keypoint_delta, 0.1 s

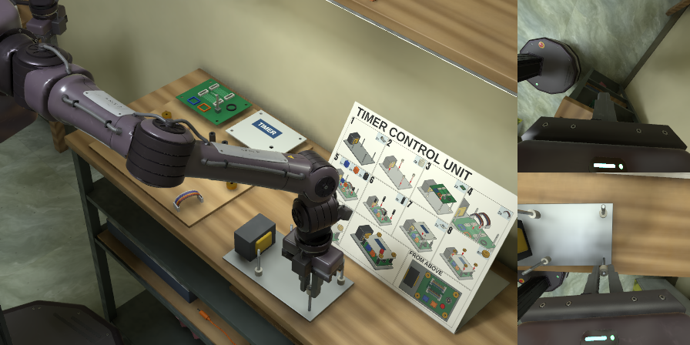R 99 1228 1045, 0 100 0, 78 0 -63, 15. L -527 1170 1769, 0 100 0, 35 0 94, 0. Base. Camera 1307, 0 66 75, 100 0 0

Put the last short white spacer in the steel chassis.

R500502500512500491489500509 L500500500502500504499500496 B500500500
